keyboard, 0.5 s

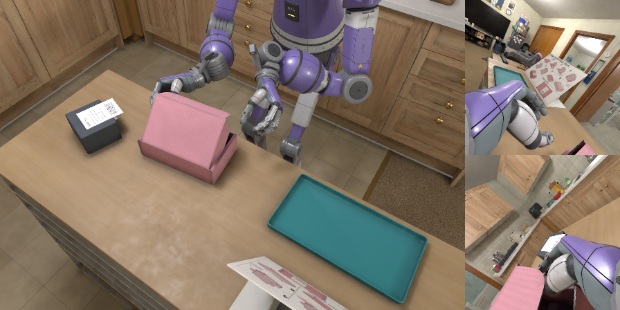R -209 753 768, -30 14 -94, -95 5 31, 0, tips 16 40 124, 22 54 126, 4 55 126, -12 57 121. L 50 724 672, -62 41 -67, -71 6 70, 31, tips 14 -24 125, 21 -70 125, 4 -70 125, -12 -70 122. Base. Camera 864, 0 79 62, 100 0 0

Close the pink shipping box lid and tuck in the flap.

L> a3 r23 s4 i4 e2 l10
